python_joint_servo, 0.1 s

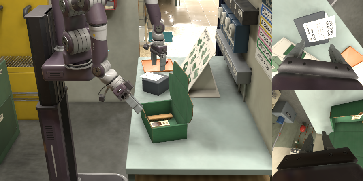R joints 50 1 60 119 -31 -46 -26, 335 -385 192, 68 -23 -70, 0 95 -31, 33. L joints 4 33 23 107 1 16 28, 405 211 132, -1 0 -100, -54 84 0, 81. Torso joints 852. Base. Camera 435 -1665 909, -8 89 -44, 100 7 -3
right.servo_j([0.865, 0.018, 1.053, 2.082, -0.535, -0.804, -0.457])
right.gripper.move(0.033)
left.servo_j([0.068, 0.582, 0.408, 1.873, 0.016, 0.287, 0.485])
left.gripper.move(0.081)
torso.move(0.852)
base.move(0.000, 0.000, 0.000)

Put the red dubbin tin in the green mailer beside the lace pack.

right.servo_j([0.863, 0.018, 1.053, 2.082, -0.531, -0.803, -0.458])
left.servo_j([0.224, 0.617, 0.390, 1.819, -0.006, 0.324, 0.403])
